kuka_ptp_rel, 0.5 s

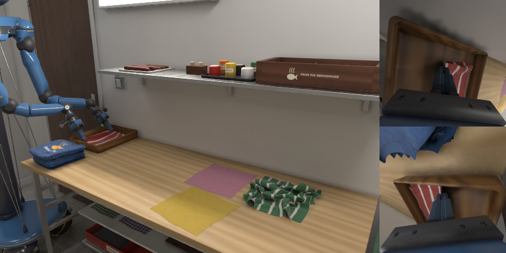R joints -44 17 69 -26 -69 -21, 517 80 52, 50 -9 -86, -81 29 -50, 4. L joints 9 7 80 -1 -53 -115, 597 298 52, 55 10 -83, 81 -31 51, 4. Torso joints 799. Base. Camera 1652 -1595 724, -23 93 -30, 97 24 -2

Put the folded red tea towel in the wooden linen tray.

R: PTP_REL {A1 -0.30, A2 -0.33, A3 -0.31, A4 2.24, A5 -0.08, A6 0.05}
R: GRIP(0.0)
L: PTP_REL {A1 0.74, A2 -0.21, A3 -0.45, A4 0.09, A5 -1.70, A6 -1.33}
L: GRIP(0.0)
